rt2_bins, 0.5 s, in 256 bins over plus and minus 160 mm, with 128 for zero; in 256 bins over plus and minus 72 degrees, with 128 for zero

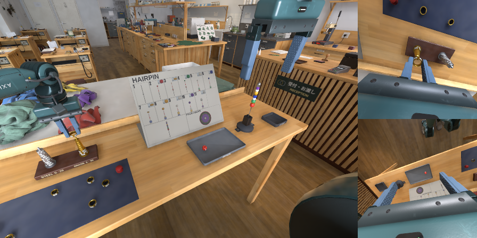R 348 -332 371, 0 0 -100, 0 100 0, 110. L 618 174 130, 1 0 -100, -15 99 0, 23. Base. Camera 111 -32 475, 76 -29 -59, -36 -93 0

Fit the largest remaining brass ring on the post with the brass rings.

0 128 128 128 128 128 128 0 128 128 83 128 128 128 220 128 128 128
